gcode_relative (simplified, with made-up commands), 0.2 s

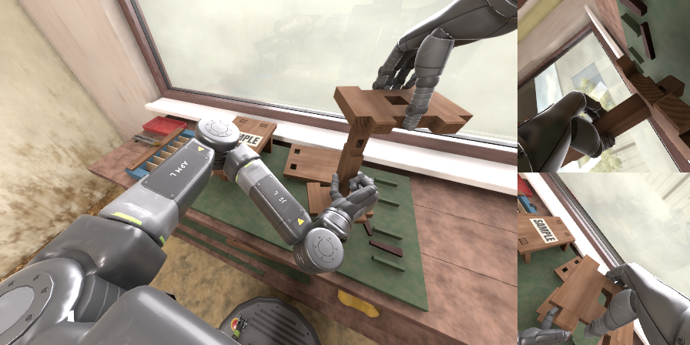R 465 -42 383, -1 0 -100, 91 41 -1, 88, tips 16 -5 125, 20 98 125, 4 98 125, -13 98 122, -28 92 108. L 475 -29 181, 93 35 -7, -35 93 -7, 20, tips 15 -23 124, 23 -58 126, 3 -58 124, -10 -43 56, -21 -37 54. Base. Camera 125 35 526, 60 32 -73, 43 -90 -5

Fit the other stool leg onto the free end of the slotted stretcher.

T1 G91 G1 X1.9 Y13.9 Z-11.1 A0.2 B-0.3 C-2.0 S73.3
T2 G91 G1 X-0.9 Y-0.2 Z-9.4 A0.9 B-0.8 C-0.4 S4.9
